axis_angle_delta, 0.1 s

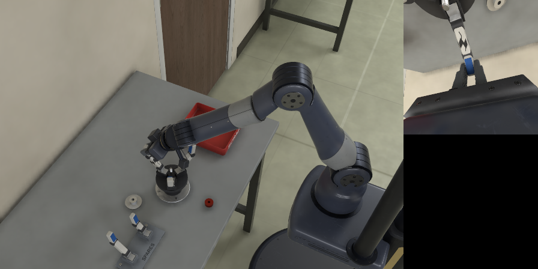R 656 176 174, 68 0 -74, 0 100 0, 18. Camera 91 885 1315, 29 -57 -77, -89 -46 0

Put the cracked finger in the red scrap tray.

position: 0.0 0.0 0.4; rotation: 0.73 -0.34 -0.60 0.1; gripper: 0.0
